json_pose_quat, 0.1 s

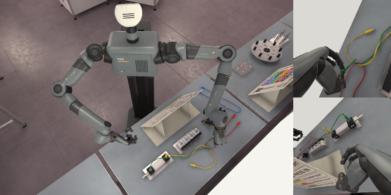R 424 3 146, -73 63 -27, 60 40 -69, 12, tips 17 27 108, 26 66 109, 6 44 75, -13 40 66. L 432 519 104, -26 8 -96, -94 -23 23, 0, tips 14 -34 107, 25 -55 109, 6 -45 63, -14 -43 56. Base. Camera 893 156 1314, -53 -7 -84, -6 100 -4
{"right": {"position": [0.424, 0.003, 0.146], "rotation": [0.603, -0.547, -0.580, 0.026], "gripper": 0.012, "thumb": [0.017, 0.027, 0.108], "index": [0.026, 0.066, 0.109], "middle": [0.006, 0.044, 0.075], "ring": [-0.013, 0.040, 0.066]}, "left": {"position": [0.432, 0.519, 0.104], "rotation": [0.050, 0.773, -0.619, -0.127], "gripper": 0.000, "thumb": [0.014, -0.034, 0.107], "index": [0.025, -0.055, 0.109], "middle": [0.006, -0.045, 0.063], "ring": [-0.014, -0.043, 0.056]}, "base": [0.000, 0.000, 0.000]}

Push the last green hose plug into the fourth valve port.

{"right": {"rotation": [0.604, -0.546, -0.581, 0.026], "index": [0.025, 0.066, 0.109], "ring": [-0.013, 0.041, 0.066]}, "left": {"position": [0.441, 0.490, 0.107], "rotation": [0.133, 0.749, -0.644, -0.085], "thumb": [0.021, -0.052, 0.097], "index": [0.024, -0.038, 0.097], "middle": [0.006, -0.045, 0.064], "ring": [-0.013, -0.043, 0.056]}}
